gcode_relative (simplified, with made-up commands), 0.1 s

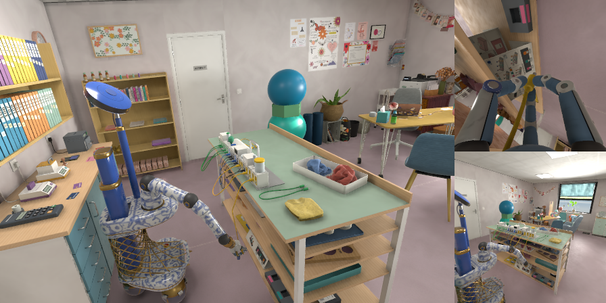R 613 -252 376, 51 28 -81, -77 57 -29, 12, tips 0 -14 145, 12 6 145, -12 8 146. Base. Camera 295 -1567 1660, 19 91 -36, 97 -24 -8

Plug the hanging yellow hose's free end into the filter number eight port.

G91 G1 X-0.4 Y-0.9 Z13.6 A0.3 B0.1 C-0.5 S0.2
M100 (middle) 0.5 -1.1 -0.9
